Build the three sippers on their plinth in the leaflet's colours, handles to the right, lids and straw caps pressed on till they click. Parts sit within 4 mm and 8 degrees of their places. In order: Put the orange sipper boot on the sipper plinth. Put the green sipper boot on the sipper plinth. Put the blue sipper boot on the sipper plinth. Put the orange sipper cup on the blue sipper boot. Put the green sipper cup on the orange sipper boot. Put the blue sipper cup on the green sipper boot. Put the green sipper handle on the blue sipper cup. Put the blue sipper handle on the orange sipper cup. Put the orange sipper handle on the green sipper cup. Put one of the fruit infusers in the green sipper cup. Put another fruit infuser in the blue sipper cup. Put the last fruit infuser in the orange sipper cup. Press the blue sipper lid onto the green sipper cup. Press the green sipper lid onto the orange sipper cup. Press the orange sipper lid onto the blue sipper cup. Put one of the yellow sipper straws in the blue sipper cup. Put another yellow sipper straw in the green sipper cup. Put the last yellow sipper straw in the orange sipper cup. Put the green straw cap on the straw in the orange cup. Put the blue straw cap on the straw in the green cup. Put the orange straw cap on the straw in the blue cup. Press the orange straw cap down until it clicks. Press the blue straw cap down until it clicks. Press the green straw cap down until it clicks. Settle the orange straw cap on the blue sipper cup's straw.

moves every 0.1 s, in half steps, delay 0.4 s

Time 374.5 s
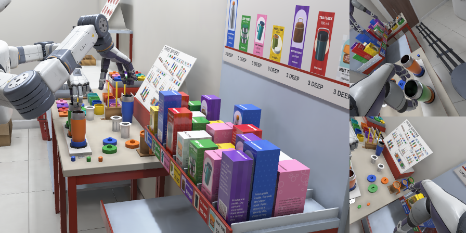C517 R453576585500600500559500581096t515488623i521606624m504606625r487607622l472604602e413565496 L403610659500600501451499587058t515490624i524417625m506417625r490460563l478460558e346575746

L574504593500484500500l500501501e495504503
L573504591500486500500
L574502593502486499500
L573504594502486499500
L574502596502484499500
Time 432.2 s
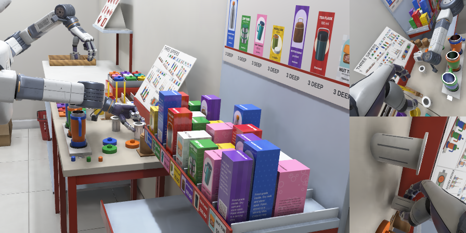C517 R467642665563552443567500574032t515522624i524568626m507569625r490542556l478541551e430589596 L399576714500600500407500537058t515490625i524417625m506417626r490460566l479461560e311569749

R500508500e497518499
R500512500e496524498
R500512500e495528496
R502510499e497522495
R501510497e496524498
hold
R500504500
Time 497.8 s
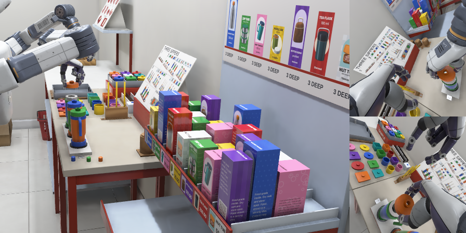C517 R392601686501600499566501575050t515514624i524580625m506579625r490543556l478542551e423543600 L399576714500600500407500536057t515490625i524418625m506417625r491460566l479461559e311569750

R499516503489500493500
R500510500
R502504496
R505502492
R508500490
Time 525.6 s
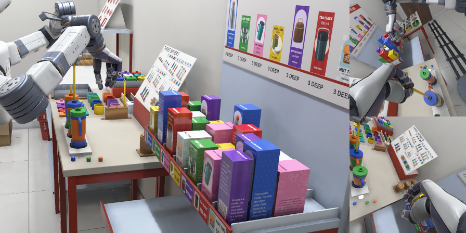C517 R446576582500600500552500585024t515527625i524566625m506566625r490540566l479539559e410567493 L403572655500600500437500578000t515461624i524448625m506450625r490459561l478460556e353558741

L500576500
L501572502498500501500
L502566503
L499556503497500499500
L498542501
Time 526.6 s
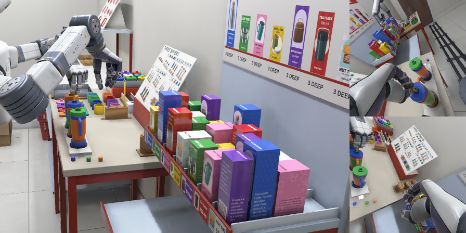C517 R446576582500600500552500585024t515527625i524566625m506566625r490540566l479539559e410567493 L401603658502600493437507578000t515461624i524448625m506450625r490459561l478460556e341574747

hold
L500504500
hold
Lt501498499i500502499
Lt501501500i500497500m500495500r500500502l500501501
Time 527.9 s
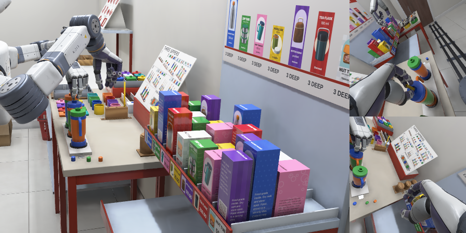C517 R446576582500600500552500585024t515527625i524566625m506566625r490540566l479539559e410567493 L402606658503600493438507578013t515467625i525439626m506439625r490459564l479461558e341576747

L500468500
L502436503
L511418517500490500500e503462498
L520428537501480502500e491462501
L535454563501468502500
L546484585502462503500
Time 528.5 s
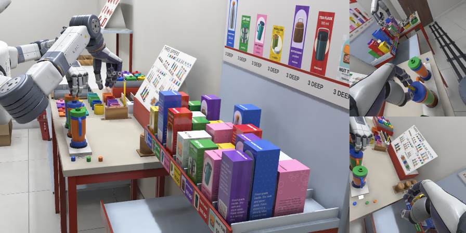C517 R446576582500600500552500585024t515527625i524566625m506566625r490540566l479539559e410567493 L402602658503600493437507578015t515468624i523438625m506438625r490459566l479461560e341575747

L551502598502458503500
L552508599502458503500
L554508598501458502500
L553508597503460501500
L553508597503460501500
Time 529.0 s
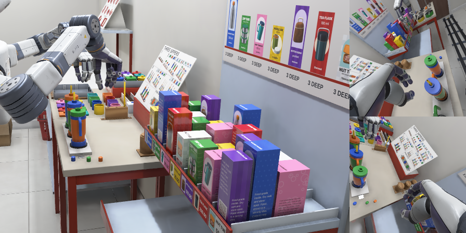C517 R446576582500600500552500585024t515527625i524566625m506566625r490540566l479539559e410567493 L409591671502600495422505562015t515468624i523438625m506438625r490459566l479461560e338569748

L553506597504458502500
L553506597504458502500
L553506597503458501500e508492497
L553508597503458501500
L555506596503458501500
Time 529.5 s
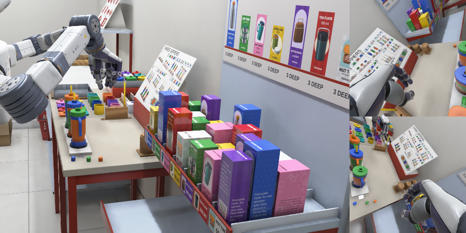C517 R446576582500600500552500585024t515527625i524566625m506566625r490540566l479539559e410567493 L421592695502600496405503532015t515468624i523438625m506438625r490459566l479461560e333571749

L555506596504458502500
L554508594504460502500
L548512588503462501500
L541518578503466501500
L529530550503474501500
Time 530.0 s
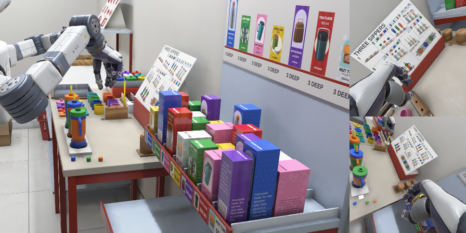C517 R446576582500600500552500585024t515527625i524566625m506566625r490540566l479539559e410567493 L436594721501600498400501494015t515468624i523438625m506438625r490459566l479461560e337570748

L516536525503484501500
L507528507502492499500
L501512502
hold
hold
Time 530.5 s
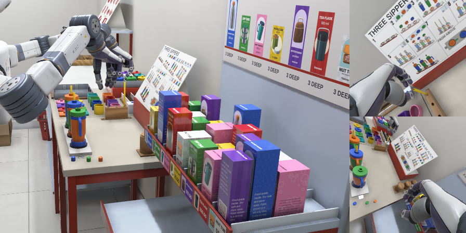C517 R446576582500600500552500585024t515527625i524566625m506566625r490540566l479539559e410567493 L444599736499600500404499471015t515468624i523438625m506438625r490459566l479461560e342570747

hold
L499510498
L496520498
L497526499
L498526501
L500526500
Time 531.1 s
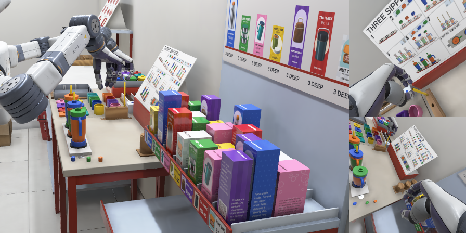C517 R446576582500600500552500585024t515527625i524566625m506566625r490540566l479539559e410567493 L444601737500600500405500468015t515468624i523438625m506438625r490459566l479461560e342572747

L500524500
L500516500
hold
hold
hold
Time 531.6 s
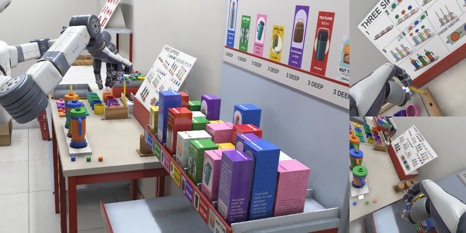C517 R446576582500600500552500585024t515527625i524566625m506566625r490540566l479539559e410567493 L444607737500600500405500468015t515468624i523438625m506438625r490459566l479461560e341574747

Lt500496500i500505500m500505500
hold
Lt500496500i500506500m500505500
Lt500496500i500506500m500505500
Lt500496500i500506500m500505500
Lt500496500i500505500m500505500
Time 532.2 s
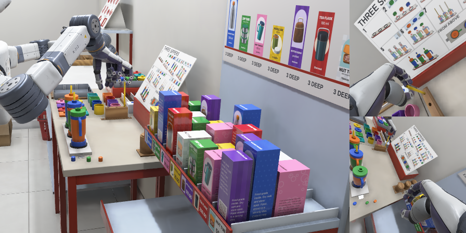C517 R446576582500600500552500585024t515527625i524566625m506566625r490540566l479539559e410567493 L444609737500600500405500468014t515467624i524439626m506439625r490459566l479461560e340574747

Lt500499499i500502499m500501499
Lt500496498i499502498m500501498r500500498l500500498
Re501500502 L500494500i499501499r500500497e500490500
L500468500t501495499i500502500m500503500l500500497
L500440496m500503500r500500497
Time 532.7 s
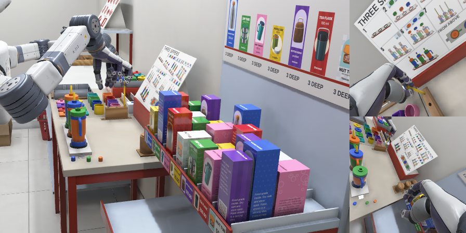C517 R446576582500600500552500585024t515527625i524566625m506566625r490540566l479539559e410567493 L444609737500600500405500468001t515462625i524447626m506446626r490459566l479461560e340574747

L494426475500506500500l500499498
L485430450500514500500t500496499i499503499r499499498l500499498
L476442423500522500500
L471454405500526500500
L468462395498530501500
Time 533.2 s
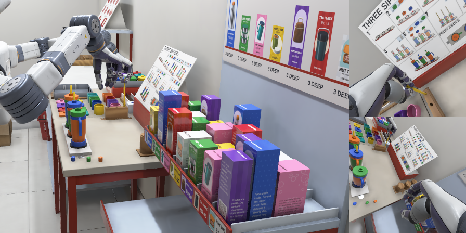C517 R446576582500600500552500585024t515527625i524566625m506566625r490540566l479539559e410567493 L444603737500600500405500468000t515461624i524448626m506447626r490460563l479461557e341572747

L468464392499530503500e511480495
L468464392499530503500e513476494
L468464392500530500500
L468466395500530500500
L468464395498530501500
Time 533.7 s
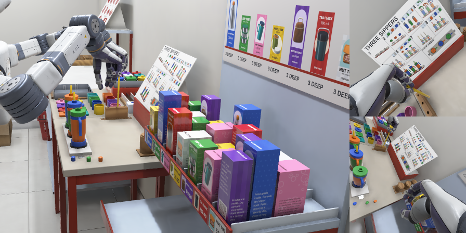C517 R446576582500600500552500585024t515527625i524566625m506566625r490540566l479539559e410567493 L438590719500600500401501485000t515461624i524448626m506447626r490459561l478460555e342568747

L468464395498530501500
L468464392498530501500
L468464392498530501500
L468464395498530501500e544470475
L468464395500530500500e545462470
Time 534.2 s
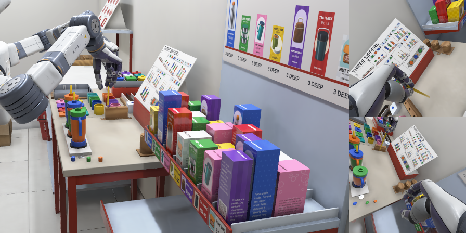C517 R446576582500600500552500585024t515527625i524566625m506566625r490540566l479539559e410567493 L430581693500600501401500510000t515461624i524448626m506447626r490459561l478460555e347563745

L467464394500530500500
L468464392500530500500
L469464394498530501500
L471464396498528501500
L470466399498528501500
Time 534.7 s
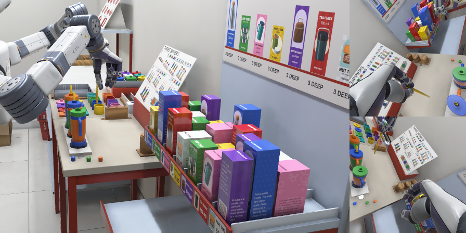C517 R446576582500600500552500585024t515527625i524566625m506566625r490540566l479539559e410567493 L423573667500600500406500534000t515461624i524448626m506447626r490459561l478460555e357556739

L472474409498526501500
L475484422498522501500
L484504448499516498500
L492520472500510500500
L497522492
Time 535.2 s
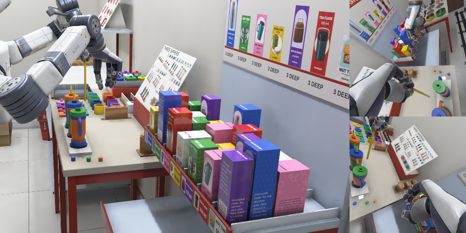C517 R446576582500600500552500585024t515527625i524566625m506566625r490540566l479539559e410567493 L415564642500600501417500556000t515461624i524448626m506447626r490459561l478460555e370548728

L499510498
hold
hold
L502502492499500498500e499494498
L505504485
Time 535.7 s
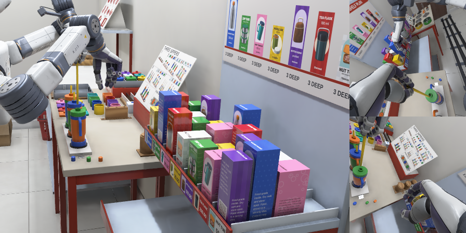C517 R446576582500600500552500585024t515527625i524566625m506566625r490540566l479539559e410567493 L411565630500600501425499566000t515461624i524448626m506447626r490459561l478460555e377547722

L504506488
L503508493
L502508499
L500510500
L498510501
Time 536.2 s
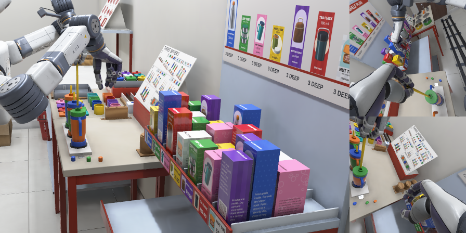C517 R446576582500600500552500585024t515527625i524566625m506566625r490540566l479539559e410567493 L412565629500600500425500566000t515461624i524448626m506447626r490459561l478460555e377546721

L498510501
L500510500
L500512500
hold
hold
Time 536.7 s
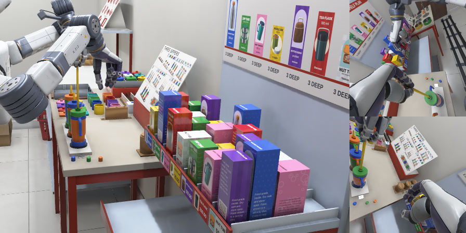C517 R446576582500600500552500585024t515527625i524566625m506566625r490540566l479539559e410567493 L412567628500600500425500566000t515461624i524448626m506447626r490459561l478460555e378547721

hold
L498522504497500499500
L496544509494500499500
L496562512493500497500
L497566511493500497500
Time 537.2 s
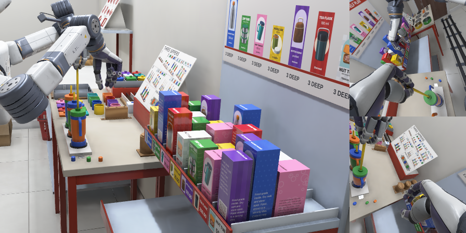C517 R446576582500600500552500585024t515527625i524566625m506566625r490540566l479539559e410567493 L412569628500600500425500566000t515461624i524448626m506447626r490459561l478460555e378548721

L499570506
L498574501
L499576498499500498500
L498574501e494538513
L498566504e492534514
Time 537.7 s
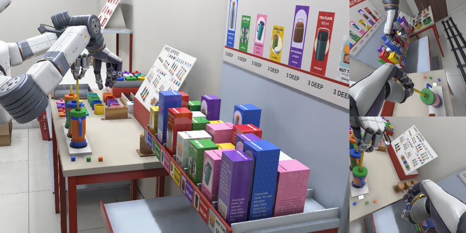C517 R446576582500600500552500585024t515527625i524566625m506566625r490540566l479539559e410567493 L411581630502600496425504566000t515461624i524448626m506447626r490459561l478460555e376556726

L498554504499500498500e494528509
L498542501
L502528499
L501518497
L499512498
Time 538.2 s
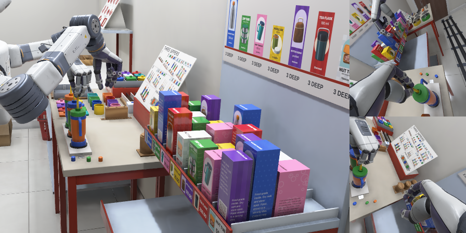C517 R446576582500600500552500585024t515527625i524566625m506566625r490540566l479539559e410567493 L411598630503600495425505566000t515461624i524448626m506447626r490459561l478460555e375565729

L500508500
hold
L500500500
hold
hold
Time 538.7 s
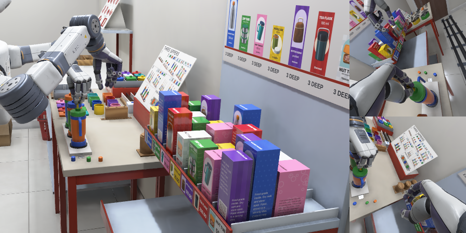C517 R446576582500600500552500585024t515527625i524566625m506566625r490540566l479539559e410567493 L411604630503600495425506566000t515461624i524448626m506447626r490459561l478460555e375570730

Lt500497499i499501499m500501499
Lt500501500i500497500m500497500r500500502l501500501
Lt500505500i501492500m500493500l500500502
Lt500507500i501491500m500492500r500499503
Li500492500m500493500r500500502l500500502
Li499496500m500497500r500500502
Li499499500
